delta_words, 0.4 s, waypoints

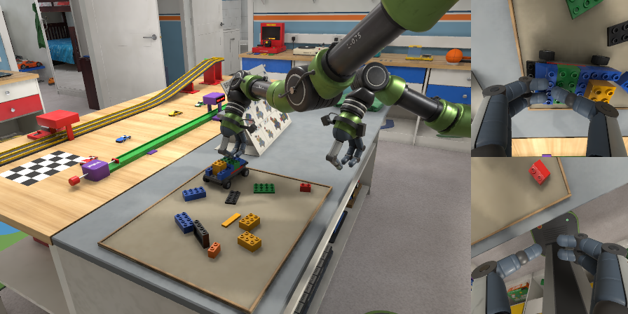R 278 414 828, 0 100 0, 77 0 64, 21, tips 0 -19 130, 12 18 131, -12 18 131. L -20 467 1022, 0 100 1, -60 1 -80, 3, tips 0 11 129, 12 -10 130, -12 -10 131. Base. Camera 533, -1 41 91, 100 3 0

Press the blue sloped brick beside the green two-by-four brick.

R right 0 open 1t500500500i500501501m500500500 L right 3 down 23 near 4 tipaway 0 close 3t500496498i500502500m500503499 B500500500
